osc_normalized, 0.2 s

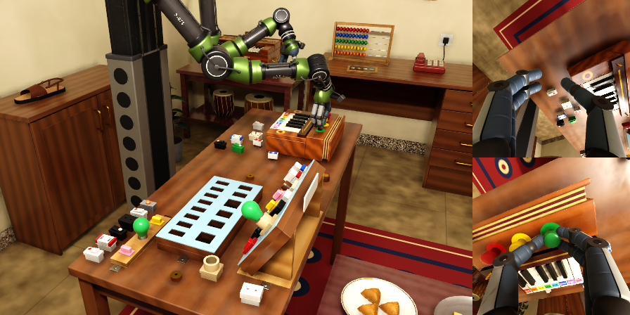R 598 109 924, -1 0 -100, -27 -96 0, 17, tips 0 -18 145, 12 16 146, -12 15 146. L 385 391 1017, 0 0 -100, 82 -57 0, 30, tips 0 24 145, 12 -23 146, -12 -23 146. Base. Camera 862 -1344 1511, -34 82 -45, 92 39 0

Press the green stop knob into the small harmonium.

[-0.001, 0.000, -0.031, 0.000, 0.000, 0.000, 1.00, 0.000, 0.094, -0.081, 0.000, -0.077, -0.055, 0.000, -0.079, -0.057, 0.000, 0.000, 0.000, 0.000, 0.000, 0.000, 0.53, 0.000, 0.000, 0.000, 0.000, 0.000, 0.000, 0.000, 0.000, 0.000, 0.000, 0.000, 0.000]
